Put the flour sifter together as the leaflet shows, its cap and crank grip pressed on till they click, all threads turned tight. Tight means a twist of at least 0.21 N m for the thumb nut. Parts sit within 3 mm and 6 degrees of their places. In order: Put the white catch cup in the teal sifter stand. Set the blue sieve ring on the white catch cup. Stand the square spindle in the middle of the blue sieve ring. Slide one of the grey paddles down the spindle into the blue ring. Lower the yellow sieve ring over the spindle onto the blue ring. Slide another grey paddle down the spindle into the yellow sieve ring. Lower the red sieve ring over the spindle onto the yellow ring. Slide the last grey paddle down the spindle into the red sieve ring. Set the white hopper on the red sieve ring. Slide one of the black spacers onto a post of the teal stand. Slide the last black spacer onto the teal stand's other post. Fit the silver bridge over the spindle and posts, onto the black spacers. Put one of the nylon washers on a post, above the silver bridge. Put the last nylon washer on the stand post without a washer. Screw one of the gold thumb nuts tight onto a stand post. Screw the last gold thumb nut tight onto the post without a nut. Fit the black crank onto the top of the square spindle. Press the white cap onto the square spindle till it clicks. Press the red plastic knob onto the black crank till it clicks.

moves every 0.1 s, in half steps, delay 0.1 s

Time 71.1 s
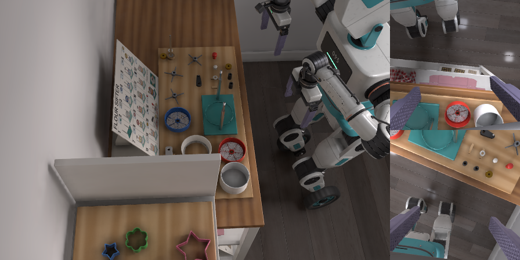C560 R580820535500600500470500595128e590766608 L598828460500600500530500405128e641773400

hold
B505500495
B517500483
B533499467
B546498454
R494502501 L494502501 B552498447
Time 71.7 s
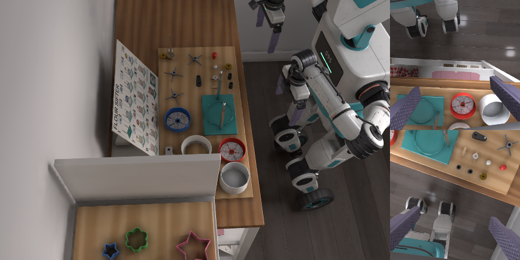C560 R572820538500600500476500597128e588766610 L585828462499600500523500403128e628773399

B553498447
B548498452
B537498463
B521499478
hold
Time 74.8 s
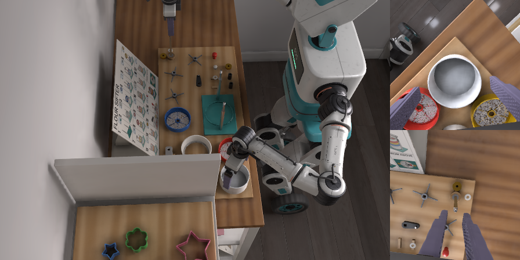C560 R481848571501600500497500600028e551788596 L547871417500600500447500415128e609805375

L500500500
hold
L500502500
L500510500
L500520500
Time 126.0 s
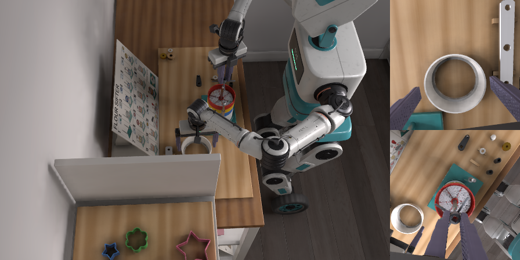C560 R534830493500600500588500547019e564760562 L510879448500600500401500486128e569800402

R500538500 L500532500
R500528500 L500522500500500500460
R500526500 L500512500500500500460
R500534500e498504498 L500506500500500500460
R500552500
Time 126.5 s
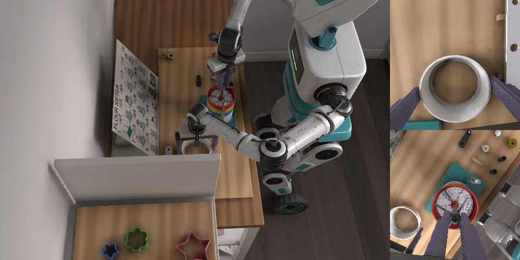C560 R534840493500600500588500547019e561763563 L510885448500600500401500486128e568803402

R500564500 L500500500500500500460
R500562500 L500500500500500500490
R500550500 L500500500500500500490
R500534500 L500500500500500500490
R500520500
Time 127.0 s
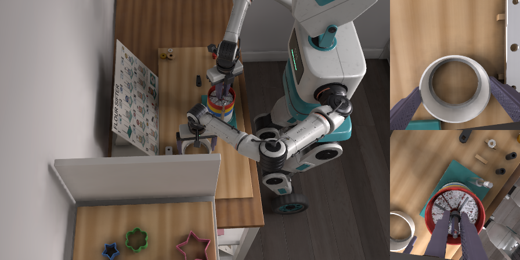C560 R534855493500600500588500547019e558767562 L510885448500600500401500486120e568803402

R500510500500498500500
hold
hold
hold
hold
R500500500500500500512
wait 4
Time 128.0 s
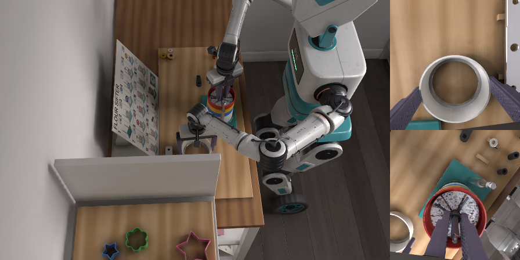C560 R535857493500600500588500547019e557768561 L510885448500600500401500486120e568803402

hold
R500492500 L500492498
R500476500 L500478498
R500452500 L500454500e504476500
R500428500 L500430502e508464499
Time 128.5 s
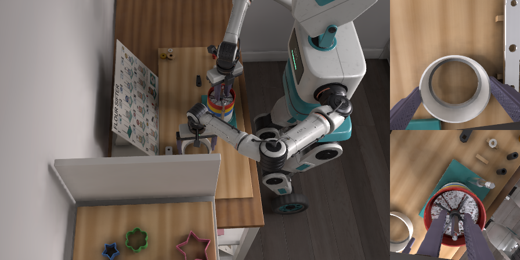C560 R535854493500600500588500547031e558767562 L510883448500600500401500486120e568802402

R500410500500500500507 L500412502e508460501
R500406500500502500500 L500402500e508460503
R505422506500504500500 L500398500e507458507
R511450515500506500500 L500396500e505458512
R521486530500506500500 L500396502e505458514
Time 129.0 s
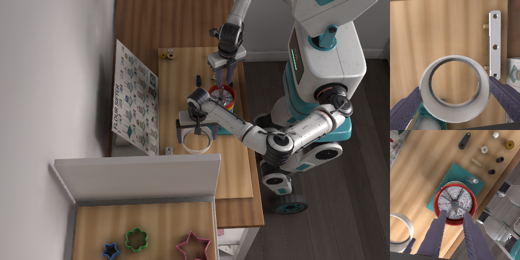C560 R535831494500600500589500546039e564759564 L510856448500600501401500486120e571789403

R532522545500508500500 L500398502e504460518
R540548558500508500500 L503408508e502462520
R543562568502508500500 L510426519
R541566572500510498500e512496563 L522450542
R533568575500510498500 L534474565
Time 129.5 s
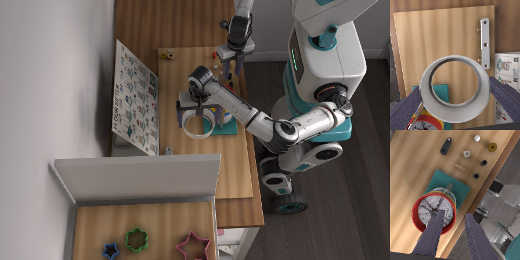C560 R545841509499600500592500539038e567756581 L512832451500600500401500486120e571780408

R522568580500510500500 L542488582
R510568583500510500500 L547494590e493480529
R500568584502508498500 L549496592e491478533
R494566585502508498500 L549496592e490480537
R493570575500510500500e495538555 L547496590e488482541
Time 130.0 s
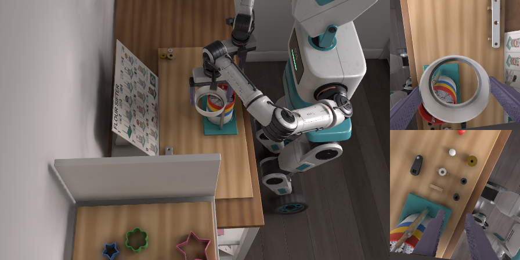C560 R549858529500600500595500531038e568760595 L523829472500600500401500486120e569775415

R494578559500510500500e479562552 L544496584e488482545
R495572537502508500500e470570539 L537496569
R498554516502506500500e474558521 L525496548
R498532504e483534510 L515498527
R500514500e492514503
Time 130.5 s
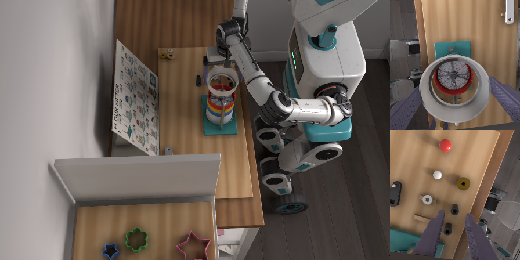C560 R547878543501600500597499523038e562776608 L534828493500600500401500486120e566771426

R500502500500500502500 L502500502
hold
hold
hold
R500510500 L498512500
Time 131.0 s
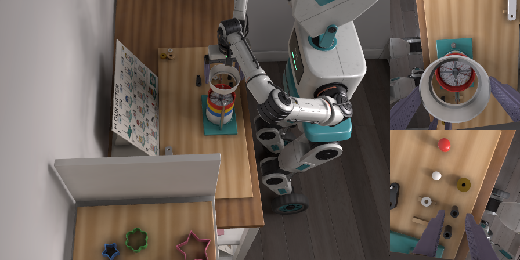C560 R547878543500600500597500523038e562777608 L534828493500600500401500486120e566771426

R500522500 L498526500
R500532500e486526499 L500546498
R500536500e482538504 L500560498
R500532500e486532503 L500560500
R500522500500500500462 L500554502
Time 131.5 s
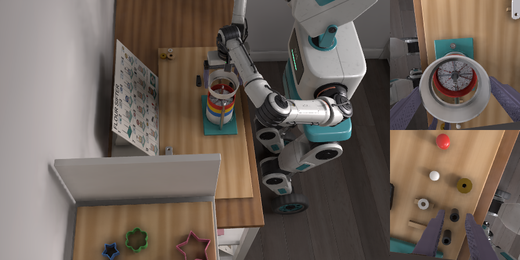C560 R547886543500600500597500523038e559783608 L534839493500600500401500486120e564776425

R500512500 L500540500
R500506500 L500526500
L500518500
L500514500
L500508500
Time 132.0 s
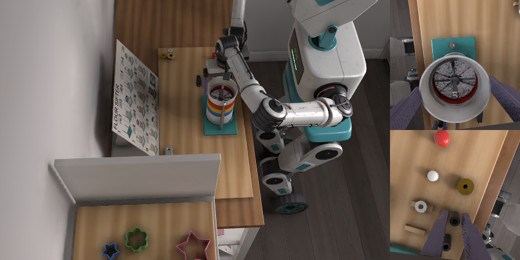C560 R547888543500600500597500523017e558784608 L534847493500600500401500486120e563779424

hold
hold
hold
hold
L500500500500500500510
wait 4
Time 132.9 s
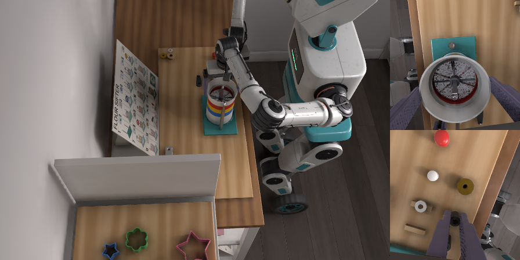C560 R547888543500600500597500523017e558784608 L534848493500600500401500486128e562779424

hold
R500492500 L500492500
R500478500 L500478500
R500456498 L500456500e510476503
R500432496500504500500 L500432500
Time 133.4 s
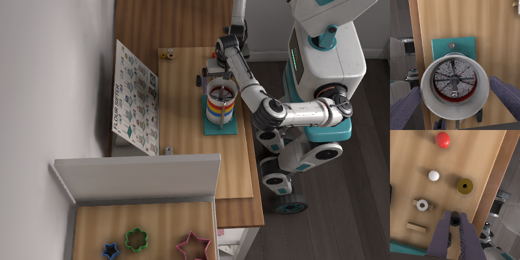C560 R547885543500600500597500523017e559783608 L534845493500600500401500486128e563779424

R495414488500506500500 L500416500500500500460
R490408477500506500500 L500408500500500500460
R482410462500508498500e509458471 L498418496500500500460e517466514
R477414450500508498500 L493440489500500500460
R475416444500508500500 L482474476500500500460
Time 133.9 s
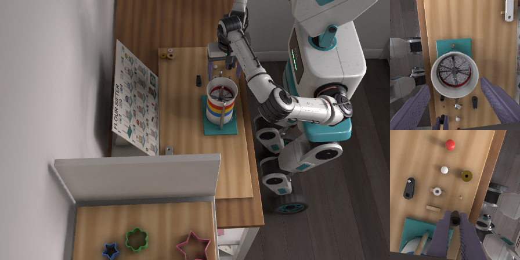C560 R544861536500600500599500517017e564774607 L534823493500600501401500486088e567770427

R472416442500508500500 L468510461500502500460
R473418444500508500500 L457536448498502500466
R473418444500508502500 L450550439500502500500
R475420446500506502500e502468441 L447556433500502500500
R477426448500506500500e504472441 L445558431
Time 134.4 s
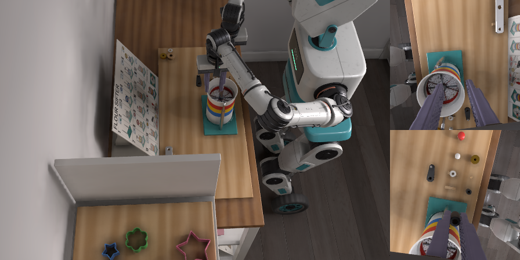C560 R537838521500600500600500509017e562765593 L523829480501600501401501488041e567774421

R480440458500506500500 L445556433500502502500
R487460473500504500500 L447558433500504502500e499530474
R492476485 L445558433
L445556433498502500500
L447556433498502500500
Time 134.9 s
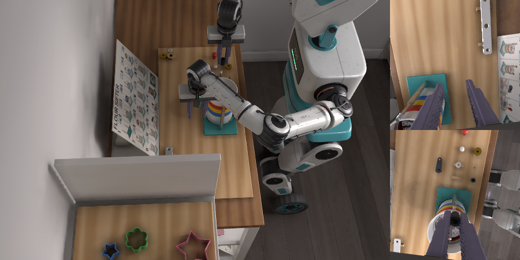C560 R533825512500600500600500506017e563761581 L508845461501600501400501490041e566784413

L447556433500502502500
L445556433500502502500
L445558433498502502500
L446558435498504502500
L446558435e482532520
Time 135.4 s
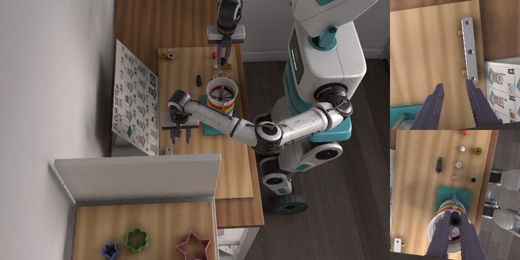C560 R533825512500600500600500506017e563761581 L493861442501600500400501492041e562795412

L452562442e482532524
L464568459500502502500
L478566476
L489550491
L496530500
